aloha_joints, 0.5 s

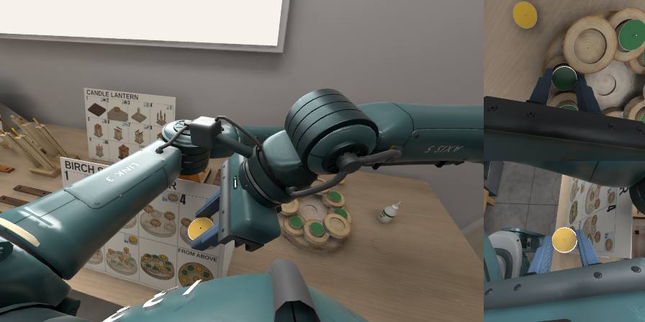R joints 96 20 -80 129 -82 56 6, 228 99 294, -17 62 -77, 97 26 0, 36. L joints 82 -7 -102 47 -85 61 -12, 557 -105 65, 10 -24 -97, -91 -42 1, 36. Torso joints 432. Base. Head 12 42. Camera 111 17 546, 72 15 -67, 20 -98 0
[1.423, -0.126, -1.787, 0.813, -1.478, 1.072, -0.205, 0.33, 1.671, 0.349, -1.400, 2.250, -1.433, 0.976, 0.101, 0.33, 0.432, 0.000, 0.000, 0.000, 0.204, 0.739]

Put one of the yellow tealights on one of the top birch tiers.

[1.411, -0.130, -1.796, 0.808, -1.488, 1.056, -0.203, 0.46, 1.671, 0.350, -1.399, 2.250, -1.433, 0.976, 0.100, 0.23, 0.432, 0.000, 0.000, 0.000, 0.205, 0.738]
